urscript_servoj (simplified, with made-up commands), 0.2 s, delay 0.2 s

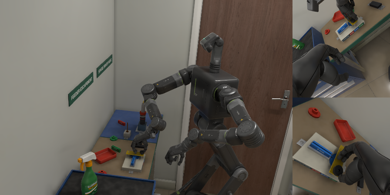R joints 68 7 -103 90 34 -92 117, 441 12 68, -1 -1 -100, 90 -43 0, 35, tips 0 19 123, 24 69 125, 6 69 125, -10 41 66, -21 39 59. L joints 70 77 -111 136 23 -40 57, 299 230 111, 0 0 -100, -87 50 0, 31, tips 15 -24 124, 24 -70 126, 7 -70 125, -10 -40 66, -22 -39 59. Torso joints 372. Base. Camera 898 1496 1059, -29 -88 -38, -96 29 5
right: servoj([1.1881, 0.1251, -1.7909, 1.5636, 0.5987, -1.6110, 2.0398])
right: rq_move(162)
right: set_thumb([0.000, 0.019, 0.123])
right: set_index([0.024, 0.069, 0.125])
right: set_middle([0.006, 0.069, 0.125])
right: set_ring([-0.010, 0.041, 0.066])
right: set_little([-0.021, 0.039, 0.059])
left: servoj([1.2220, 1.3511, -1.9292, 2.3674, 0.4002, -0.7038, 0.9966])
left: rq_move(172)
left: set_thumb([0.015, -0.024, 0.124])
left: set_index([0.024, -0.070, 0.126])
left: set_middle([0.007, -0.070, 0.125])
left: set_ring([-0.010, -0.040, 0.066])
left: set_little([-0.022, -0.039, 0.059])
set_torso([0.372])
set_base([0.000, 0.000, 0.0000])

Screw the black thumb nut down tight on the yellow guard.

right: servoj([1.1825, 0.1438, -1.8028, 1.6408, 0.5719, -1.6212, 2.0538])
right: rq_move(181)
right: set_thumb([0.020, 0.027, 0.124])
right: set_index([0.023, 0.070, 0.125])
right: set_middle([0.006, 0.070, 0.125])
right: set_little([-0.021, 0.039, 0.060])
left: servoj([1.2214, 1.3489, -1.9288, 2.3683, 0.3984, -0.7063, 0.9989])
left: set_thumb([0.015, -0.023, 0.124])
left: set_index([0.023, -0.071, 0.125])
left: set_middle([0.007, -0.069, 0.125])
left: set_ring([-0.010, -0.040, 0.065])
left: set_little([-0.021, -0.039, 0.060])
set_base([0.000, 0.000, 0.0014])
